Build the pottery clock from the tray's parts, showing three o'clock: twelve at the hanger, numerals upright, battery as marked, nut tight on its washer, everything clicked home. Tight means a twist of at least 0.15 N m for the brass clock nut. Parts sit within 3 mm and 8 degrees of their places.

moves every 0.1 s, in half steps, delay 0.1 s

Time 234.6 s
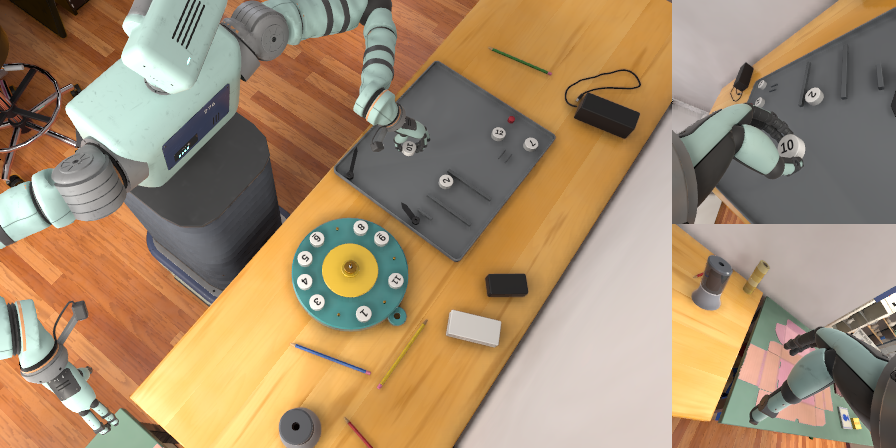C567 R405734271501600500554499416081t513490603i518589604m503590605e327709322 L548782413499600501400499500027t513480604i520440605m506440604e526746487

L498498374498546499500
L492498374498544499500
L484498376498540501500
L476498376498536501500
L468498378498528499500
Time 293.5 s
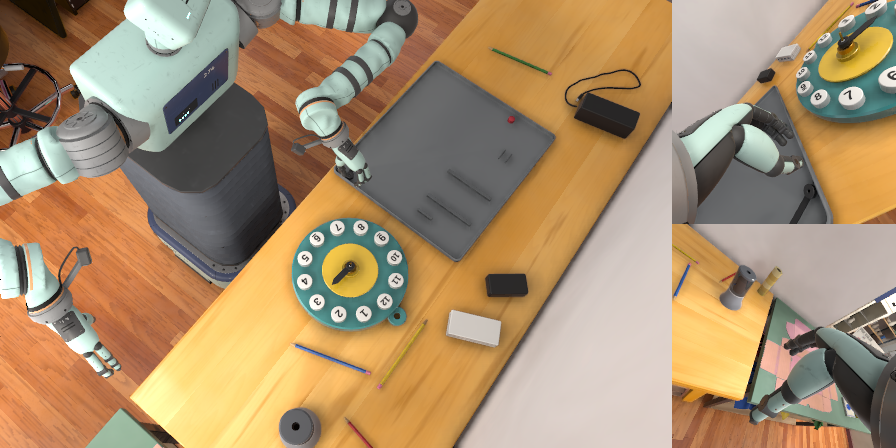C567 R402734293501600500554499416081t513490603i518589604m503590605e325710345 L512778402501600499415501553025t512479605i520441606m505442606e536731478

L500542537
L500526516
L499512504
hold
L499498502
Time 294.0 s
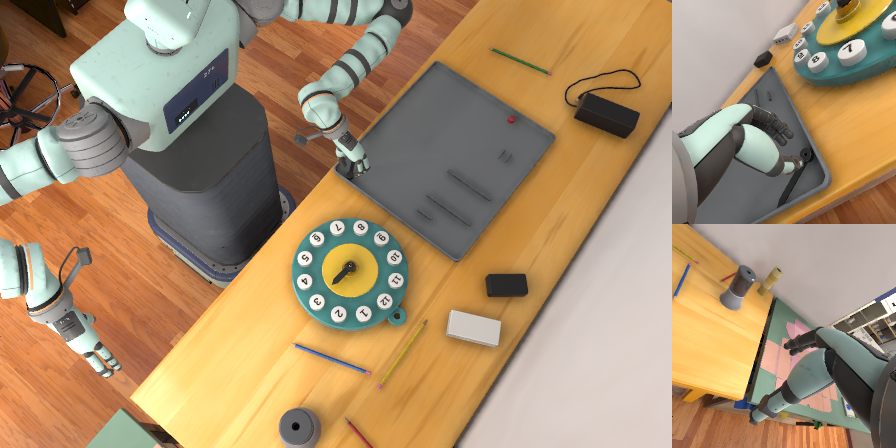C567 R403734293501600500554500416081t513490603i518589604m503590605e325710344 L512787409501600499415501553025t512479605i520441606m505442606e535735483

hold
hold
L501504502
L500512500501500502500
L500524500
L501532502
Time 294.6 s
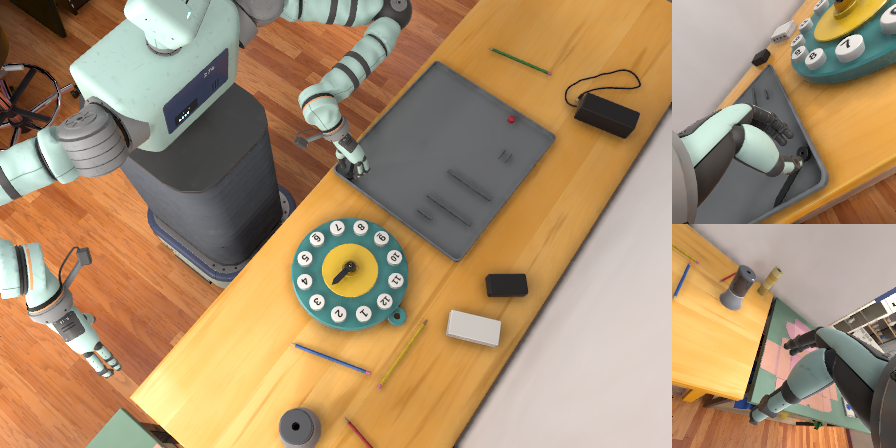C567 R403734293501600500554500416081t513490603i518589604m503590605e325710344 L513790409500600500415500553025t512479605i520441606m505442606e535737483

L499526502
L498516501
L499510502
L499504502
hold
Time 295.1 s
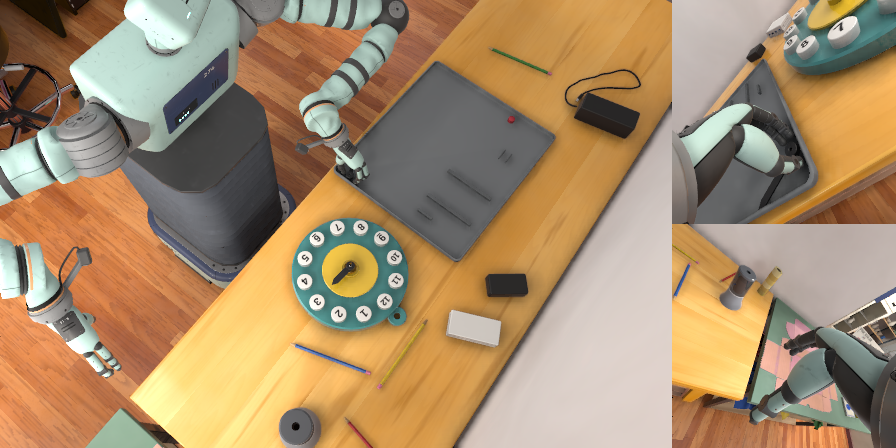C567 R402734293501600500554499416081t513490603i518589604m503590605e325710344 L512795409500600500415500553025t512479605i520441606m505442605e534740483

hold
Lt500494500i500506500m500505500
hold
Li500507500m500506500
Lt500493499i500508499m500506499
Lt500493499i500509499m500506499
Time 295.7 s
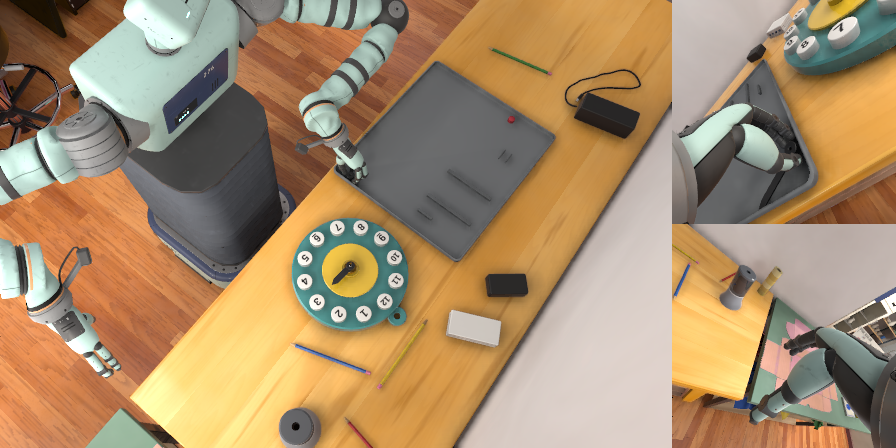C567 R403734293501600500554500416081t513490603i518589604m503590605e325709344 L513795408500600500415500553015t513474605i521446606m505448606e534740483

Lt500499500i499509499m500501500
L497502503i499509499
Li499510498m500500499
Lt500496499i499509498m500502499
Lt501492498i499506498m500504499
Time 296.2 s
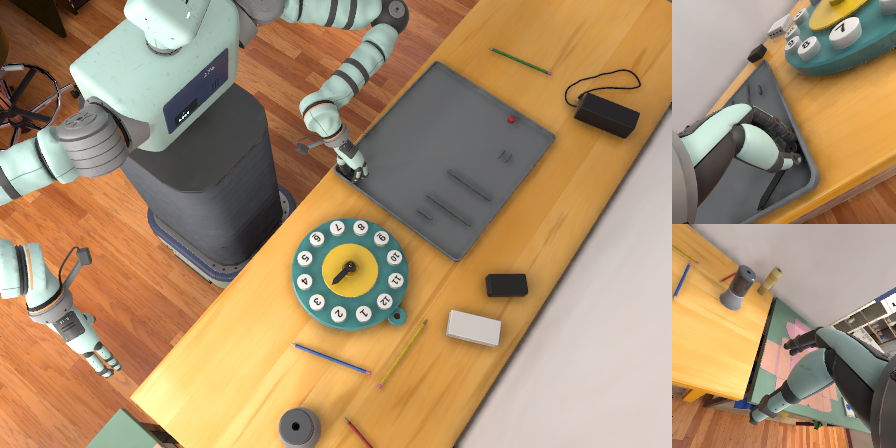C567 R403734293501600500554500416081t513490603i518589604m503590605e325710344 L513795408500600499415501553014t512475605i521450607m505447605e534740483

Lt501489497i498506497m500505498
hold
Li498508497
Lt501491498i498508498
hold
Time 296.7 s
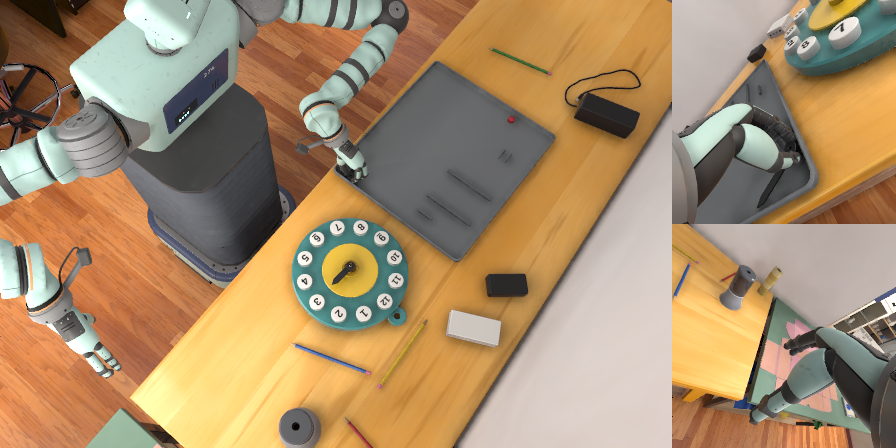C567 R403734293501600500554500416081t513490603i518589604m503590605e325710344 L513795408500600499415500553012t512473605i521449606m506448605e534740483

hold
hold
L497486505
L497466503502504501500
L499438490500514500500
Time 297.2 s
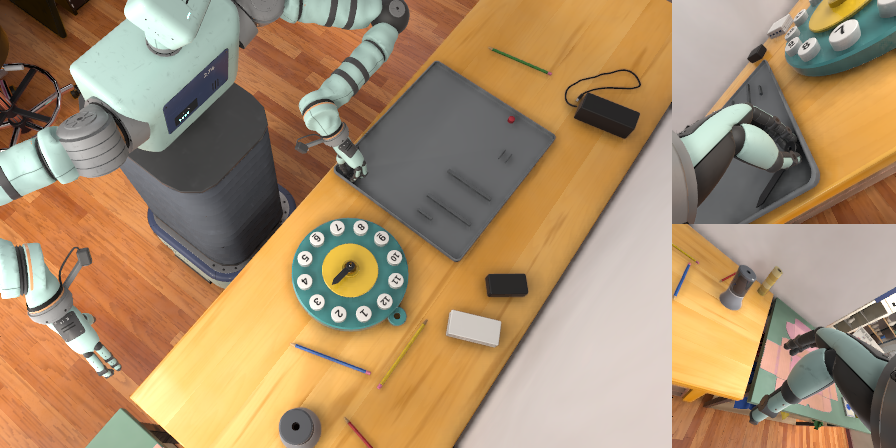C567 R403734293501600500554500416081t513490603i518589604m503590605e325710344 L512792409500600500416500554012t512474605i521450606m506448605e534738483

L499418475500526500500t501493498i499505498m500504499
L499416459500548500500
L498426440500566500500
L498450424500578500500t502491498i499505499
L498474411498586501500
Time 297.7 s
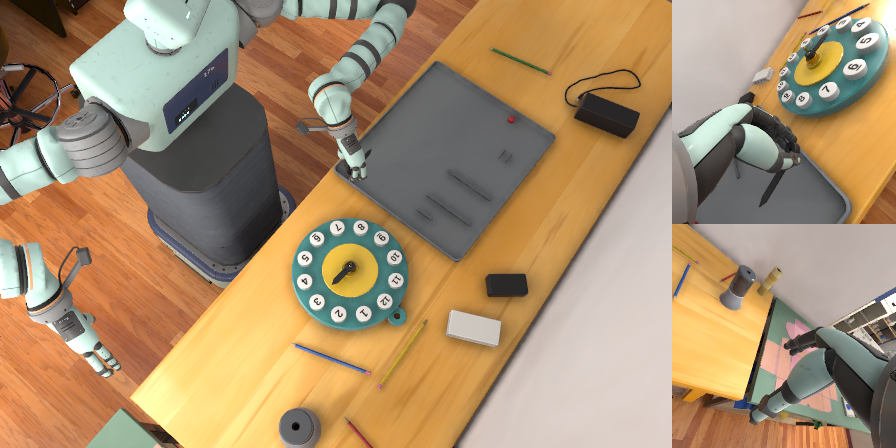C567 R402734293501600500554499416081t513490603i518589604m503590605e325710344 L512773392500600502459498591013t512474605i521450606m506449605e537727481

L498490405498588501500t502490497
L498496403498588501500i499506498
L500498402496586501500
L500498402496586501500
L498500403498588501500
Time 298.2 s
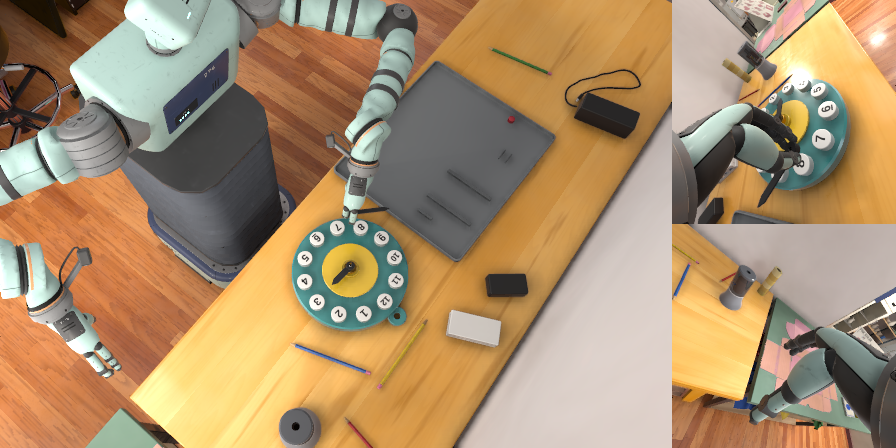C567 R403734293501600500554499416081t513490603i518589604m503590605e325710345 L512772368500600501532499595012t513474605i521451606m506448606e535730461

L497500407498586501500
L496498418498582499500
L498498432498574499500
L497498453498556499500
L496498472498536499500
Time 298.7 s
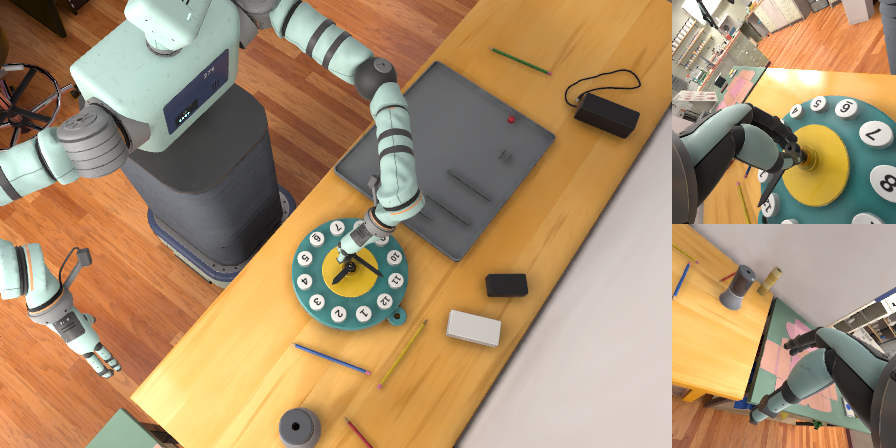C567 R402734293501600500554500416081t513490603i518589604m503590605e325710345 L511772346499600500588501548012t513474605i521451606m506448606e520731428

L497502488499518498500
L500504500
L501504504t501491498
Lt501492499i498505499
Lt501492498
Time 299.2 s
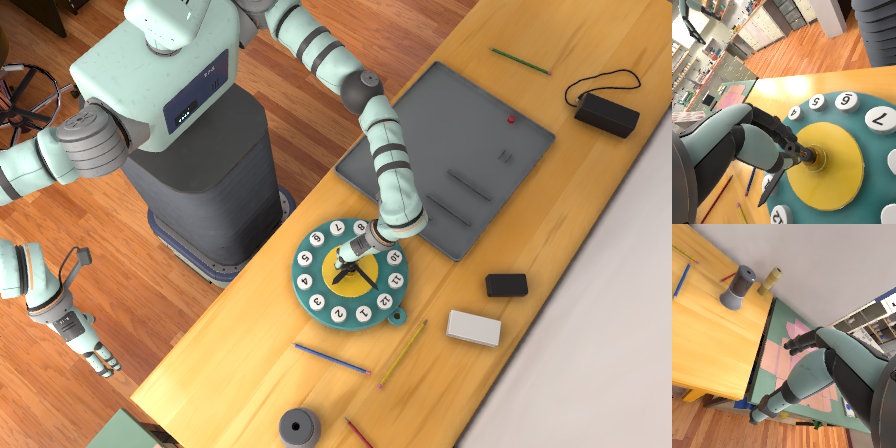C567 R403734293501600500554500416081t513490603i518589604m503590605e325710345 L511774345500600500590500543012t513474605i521450606m506448606e516730423

Lm499503499
hold
hold
L499496504
L500496506
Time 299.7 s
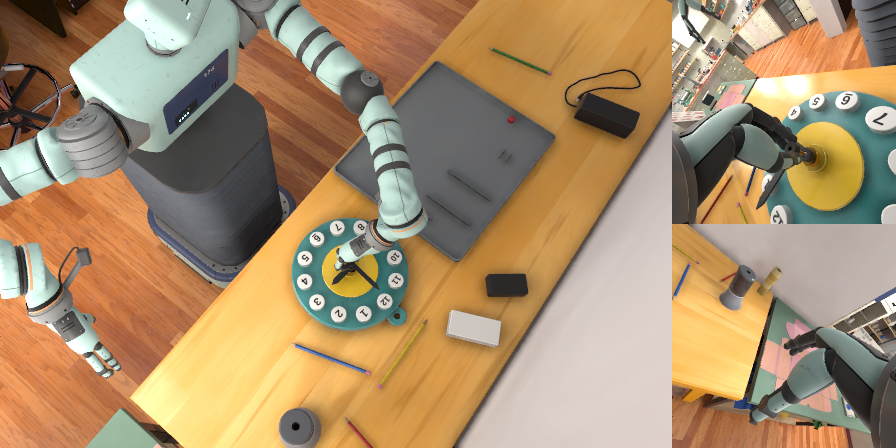C567 R402734293501600500554500416081t513490603i518589604m503590605e325710345 L511774345500600500590500544012t513474605i521450607m505448606e516730423

hold
hold
hold
L499500502500498500500
L499504504500496500500
L499506504500496500500
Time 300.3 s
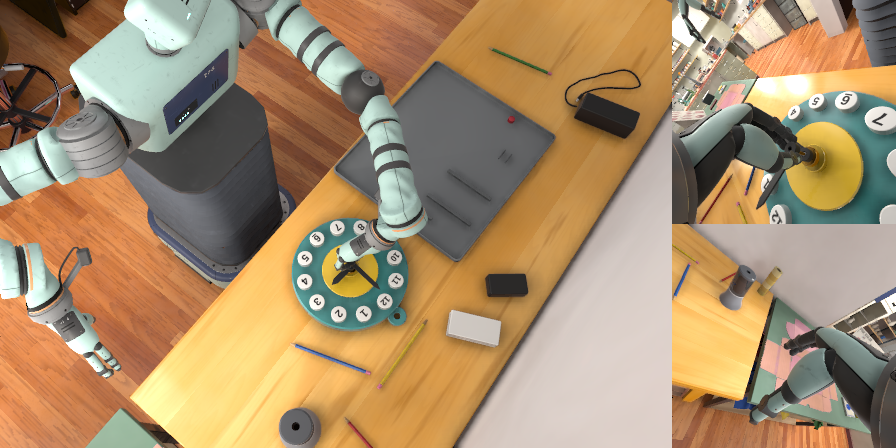C567 R402734293501600500554500416081t513490603i518589604m503590605e325710345 L511774345500600500589500545012t513474605i521450607m505448606e517731424

L499508504
L499508502
L499510502
L499510504
L499508504
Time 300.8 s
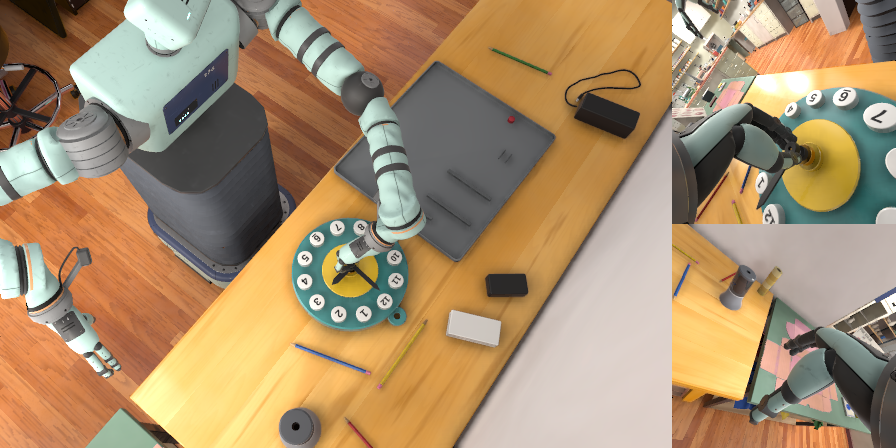C567 R402734293501600500554500416081t513490603i518589604m503590605e325710345 L511778345500600500589500546012t513474605i521450607m505448606e517733424

hold
hold
hold
Lt500496499i499503499m500502499
Lt500499500i500500501m500501500
